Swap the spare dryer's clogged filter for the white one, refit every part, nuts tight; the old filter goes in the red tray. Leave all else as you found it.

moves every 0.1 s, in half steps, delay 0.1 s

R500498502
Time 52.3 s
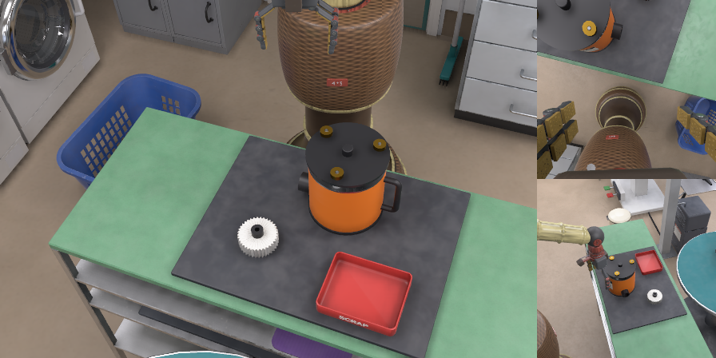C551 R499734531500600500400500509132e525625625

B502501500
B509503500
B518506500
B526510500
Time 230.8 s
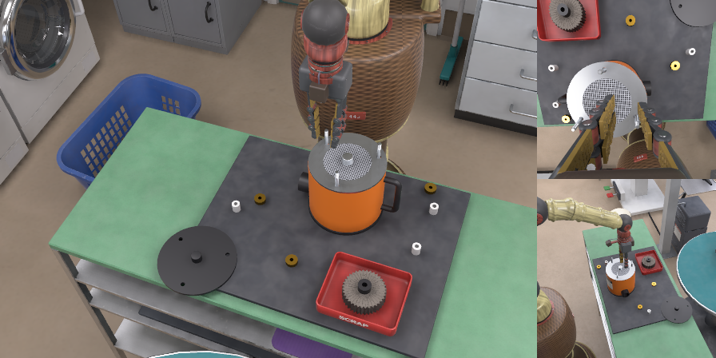C551 R505750483501600500408501538038e528632572

R362500503
R366516503
R374536504
R398572503
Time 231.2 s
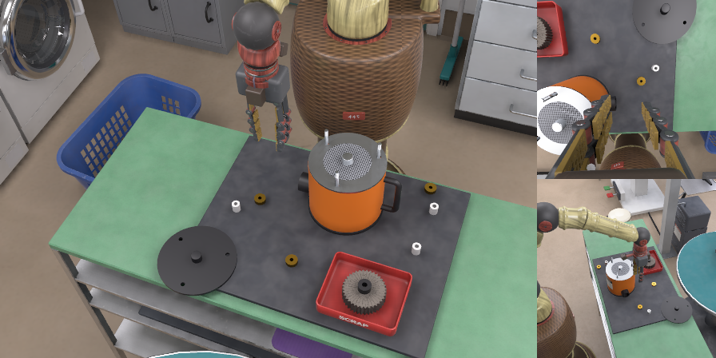C551 R476752482501600500408501538044e516637565

R424604502
R452626504
R470628501
R486622503
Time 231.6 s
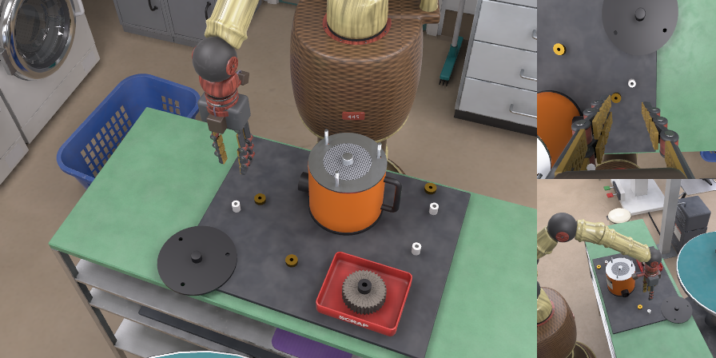C551 R461774482501600500408501538044e505647555

R494608504
R500582502
R502554502
R504524502
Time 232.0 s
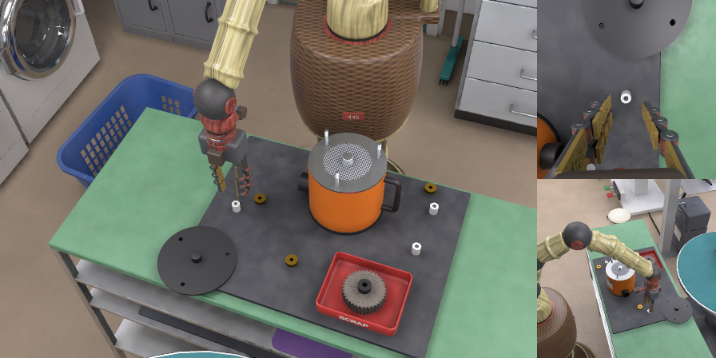C551 R459795482501600500408501538044e501656548

R504506502
hold
hold
hold
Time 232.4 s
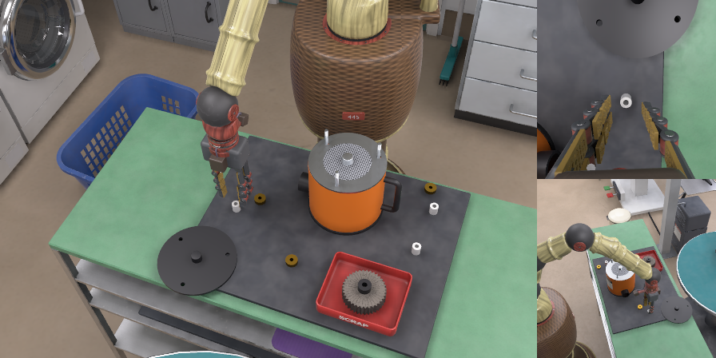C551 R459798483500600500408500538044e500656548

hold
R504496500
hold
R504494502
hold
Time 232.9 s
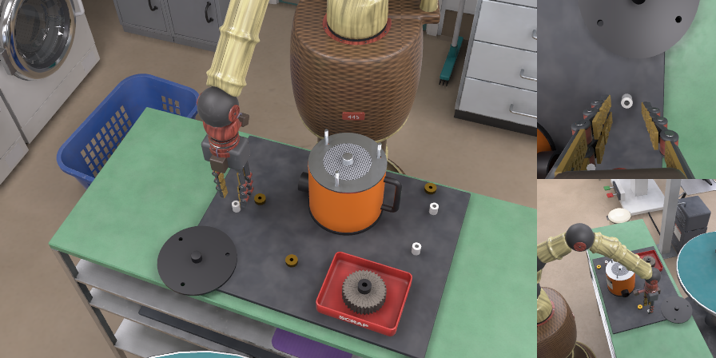C551 R460797482500600500408500538044e501656548

hold
hold
R502520502500500500485
R502542500
R502550502
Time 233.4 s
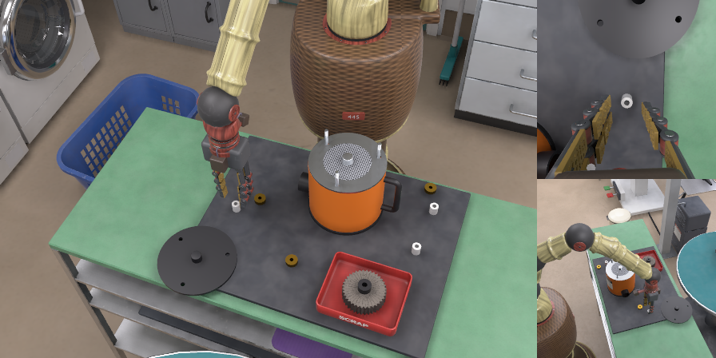C551 R460802483501600500408500538044e499659546

R500538500
R502520502
R502502502498500502460
hold
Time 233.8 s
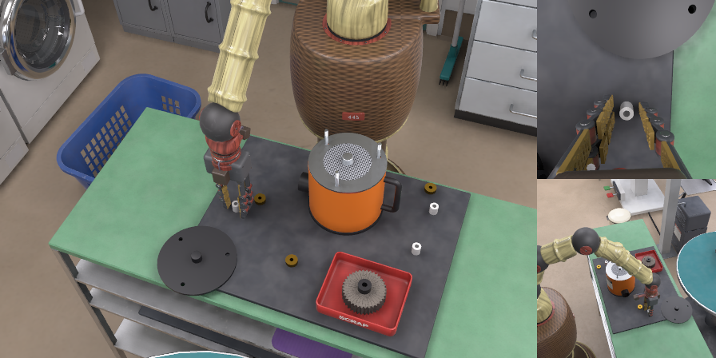C551 R460808482500600500408500538029e498662544

R502494502500498500500
R502496502
R502498502500500500500
hold
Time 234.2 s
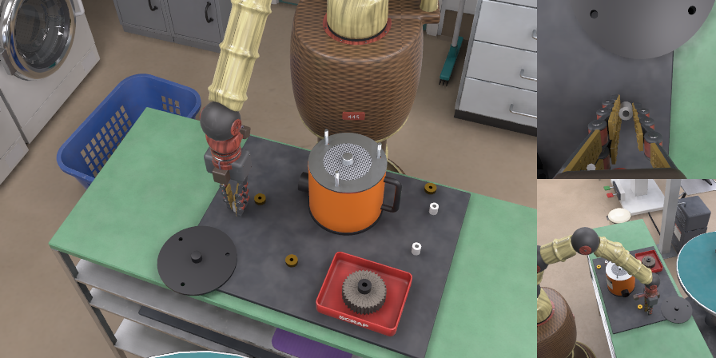C551 R460808482500600500407500537017e498662544

R502496502
hold
hold
R502468502
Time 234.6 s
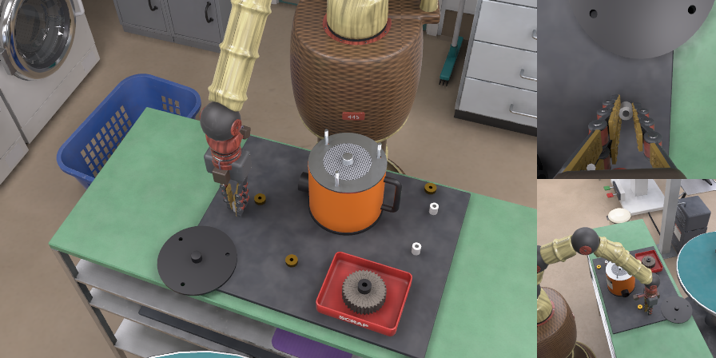C551 R460807482500600500407500538016e498662544

R502434502
R504400502
R506384504
R510372502
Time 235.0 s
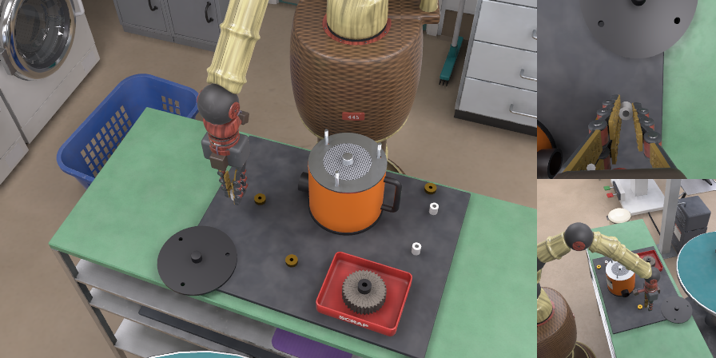C551 R460790483500600499407500538016e503652551

R516368505
R526368507
R538370510
R559382517
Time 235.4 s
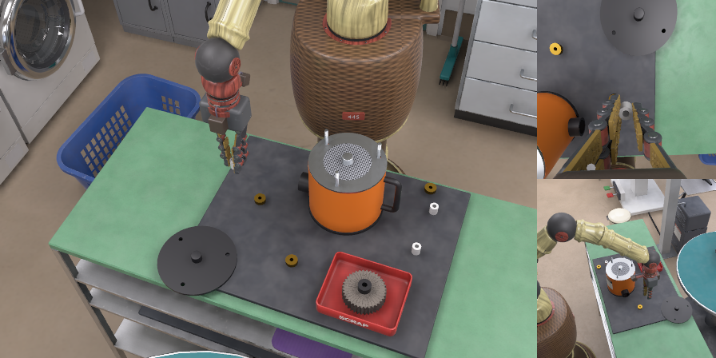C551 R466760484500600499407500538016e512640563

R583402522
R607436527
R623470530
R630492534
